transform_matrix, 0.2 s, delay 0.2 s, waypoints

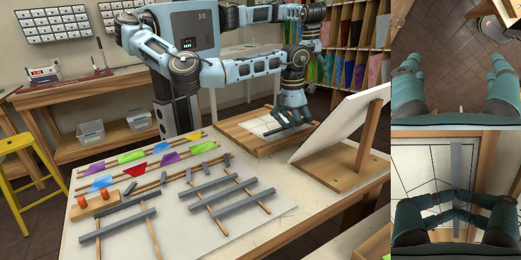R 497 41 880, 0 0 -100, 97 -25 0, 0, tips 19 -8 109, 19 8 109, -19 8 108, -19 -8 108. L 396 337 979, 0 0 -100, -86 -51 0, 112, tips 19 66 131, 19 -66 131, -19 -66 131, -19 66 131. Base. Camera 818 -554 1211, -74 52 -43, 62 77 -13
right matrix: 0.250 0.968 0.000 0.497 0.968 -0.250 -0.002 0.041 -0.002 0.000 -1.000 0.880; gripper: 0.000; thumb: 0.019 -0.008 0.109; index: 0.019 0.008 0.109; middle: -0.019 0.008 0.108; ring: -0.019 -0.008 0.108
left matrix: 0.506 -0.863 -0.003 0.396 -0.863 -0.506 0.000 0.337 -0.002 0.002 -1.000 0.979; gripper: 0.112; thumb: 0.019 0.066 0.131; index: 0.019 -0.066 0.131; middle: -0.019 -0.066 0.131; ring: -0.019 0.066 0.131
base: 0.000 0.000 0.000

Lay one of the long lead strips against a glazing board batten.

right matrix: 0.244 0.970 0.005 0.500 0.970 -0.244 0.008 0.047 0.009 0.003 -1.000 0.864; thumb: 0.019 -0.005 0.107; index: 0.019 0.004 0.106; middle: -0.019 0.004 0.106; ring: -0.019 -0.004 0.106
left matrix: 0.506 -0.863 -0.003 0.397 -0.863 -0.506 0.001 0.336 -0.003 0.002 -1.000 0.979
